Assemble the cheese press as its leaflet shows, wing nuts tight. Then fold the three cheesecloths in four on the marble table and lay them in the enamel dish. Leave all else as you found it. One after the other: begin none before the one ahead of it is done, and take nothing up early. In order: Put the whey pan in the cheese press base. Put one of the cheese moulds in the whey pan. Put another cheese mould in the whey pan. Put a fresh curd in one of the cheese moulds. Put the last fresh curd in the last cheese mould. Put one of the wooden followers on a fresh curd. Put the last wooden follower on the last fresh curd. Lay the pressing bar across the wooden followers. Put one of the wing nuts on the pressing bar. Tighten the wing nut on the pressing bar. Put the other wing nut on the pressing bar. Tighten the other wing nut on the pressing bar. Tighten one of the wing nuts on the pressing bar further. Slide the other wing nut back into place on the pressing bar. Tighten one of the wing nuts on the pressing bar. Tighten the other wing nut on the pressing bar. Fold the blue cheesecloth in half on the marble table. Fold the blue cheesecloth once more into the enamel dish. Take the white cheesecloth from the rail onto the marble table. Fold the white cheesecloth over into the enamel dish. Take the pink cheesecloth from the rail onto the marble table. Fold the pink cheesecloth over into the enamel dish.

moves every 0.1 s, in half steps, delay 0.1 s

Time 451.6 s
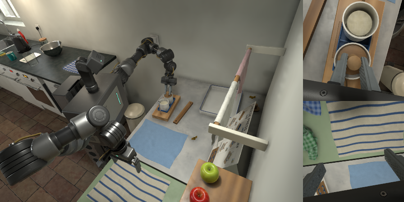C541 R449674352500600500412500547110e393601321 L502725523482593467412500548037e475654593

hold
hold
L500500500
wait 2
L500494500
L500488500
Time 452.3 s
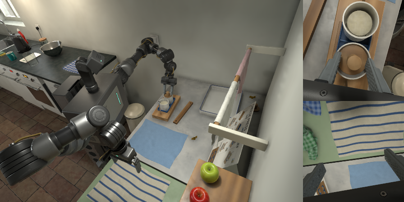C541 R449674352500600500412500547110e393601321 L502725523482592467412500548046e475654593

L500478500
L499470502
L499460502
L500454500
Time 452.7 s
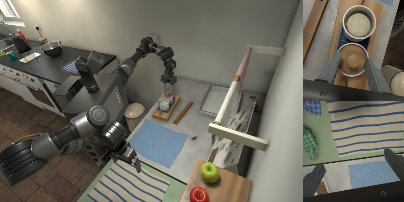C541 R449674352500600500412500547110e393601321 L502720523482593466412500548046e474653593

L500456500
L500462500e500482496
L500474500e499484497
L500482500e498486499
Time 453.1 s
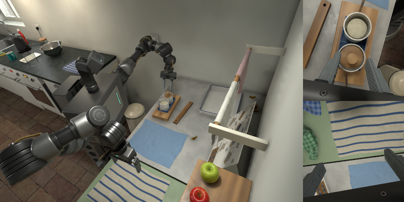C541 R449674352500600500412500547110e393601321 L502712523482592466412500548046e474650593

hold
hold
hold
B501500500
B510500500
